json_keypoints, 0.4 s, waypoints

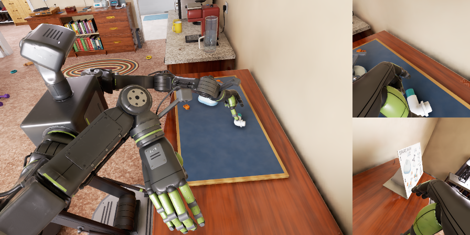R 424 -390 1217, 35 -14 -93, 15 -97 20, 96, tips 15 -12 123, 21 106 124, 4 106 125, -13 107 122, -28 104 102. L 673 71 1038, 45 -26 -85, -45 -89 3, 58, tips 15 3 124, 15 -97 126, 6 -43 74, -10 -40 66, -21 -39 60. Base. Camera 422 -602 1619, -2 75 -66, 100 -4 -9
{"right": {"points": [381.9, -373.2, 1328.6, 415.2, -333.8, 1205.7, 432.1, -446.2, 1229.0], "thumb": [15.0, -12.1, 123.1], "index": [21.1, 105.7, 124.2], "middle": [4.0, 106.3, 125.3], "ring": [-12.5, 106.7, 121.6], "little": [-28.1, 104.4, 102.2]}, "left": {"points": [618.5, 101.4, 1140.5, 655.2, 35.8, 1039.1, 690.7, 105.8, 1037.0], "thumb": [15.0, 3.1, 124.2], "index": [15.4, -97.2, 125.8], "middle": [6.0, -43.5, 74.0], "ring": [-9.6, -40.3, 66.3], "little": [-21.3, -38.9, 59.7]}, "base": [0.0, 0.0, 0.000]}

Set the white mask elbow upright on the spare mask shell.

{"right": {"points": [382.1, -373.7, 1328.3, 415.4, -334.3, 1205.4, 432.2, -446.7, 1228.6]}, "left": {"points": [618.9, 101.1, 1093.9, 656.2, 35.1, 993.0, 691.1, 105.3, 990.5], "thumb": [15.1, 4.0, 124.5], "index": [15.4, -97.4, 125.5], "middle": [6.0, -43.6, 73.7], "ring": [-9.6, -40.4, 65.9], "little": [-21.1, -38.9, 59.8]}}
